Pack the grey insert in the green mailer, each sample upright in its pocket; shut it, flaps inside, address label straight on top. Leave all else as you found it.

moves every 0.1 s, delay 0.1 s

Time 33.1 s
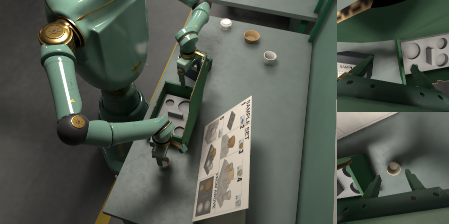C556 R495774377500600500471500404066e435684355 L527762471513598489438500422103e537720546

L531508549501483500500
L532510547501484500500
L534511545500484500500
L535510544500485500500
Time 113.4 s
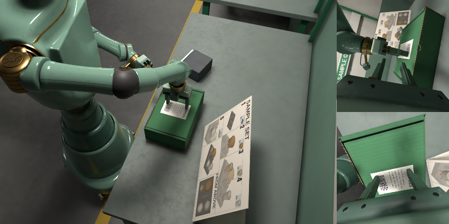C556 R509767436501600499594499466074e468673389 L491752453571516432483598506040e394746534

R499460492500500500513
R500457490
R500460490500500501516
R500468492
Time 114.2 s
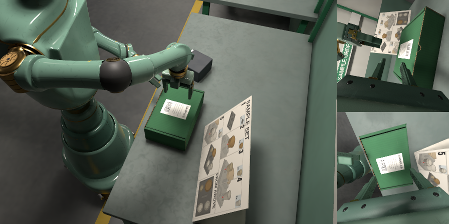C556 R510743431501600499594499466090e465657381 L491752453571516432484598506040e394746534

hold
hold
hold
hold
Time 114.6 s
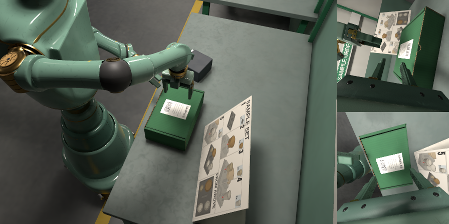C556 R510743431501600499594499466090e465657381 L491752453572516432483598506040e394746534

hold
hold
hold
hold
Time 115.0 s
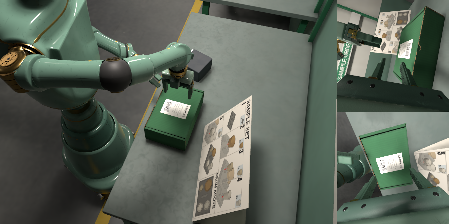C556 R510743431501600499594499466090e465657381 L491752453571516432483598506040e394746534

done
